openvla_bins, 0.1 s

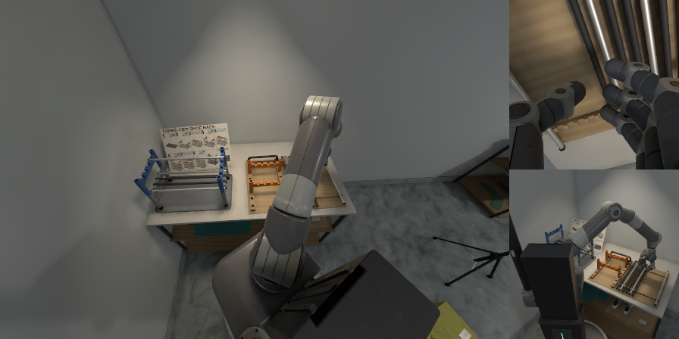R 354 -25 1033, -5 63 77, -95 -26 16, 19, tips 0 -22 175, 30 20 178, 0 20 178, -30 19 178. Base. Head -35 50. Camera 919, 0 -64 -77

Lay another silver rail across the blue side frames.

146 132 134 128 119 119 31 128 128 128 128 128 128 128 128 128 128 128 128 128 128 128 128 128
